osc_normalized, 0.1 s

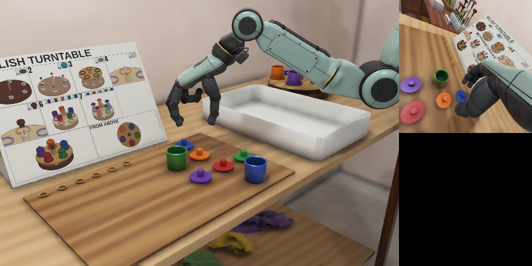R 546 417 906, 0 -1 -100, 75 66 0, 61, tips 19 16 149, 31 96 150, 8 96 150, -13 49 80. Base. Camera -123 1044 1245, 67 -64 -38, -69 -72 -1

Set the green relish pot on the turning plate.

[-0.038, 0.124, -0.022, -0.003, 0.014, 0.052, -0.06, 0.000, 0.000, 0.000, 0.000, 0.000, 0.000, 0.000, 0.000, 0.000, 0.000, 0.000, 0.000, 0.000, 0.000, 0.000]
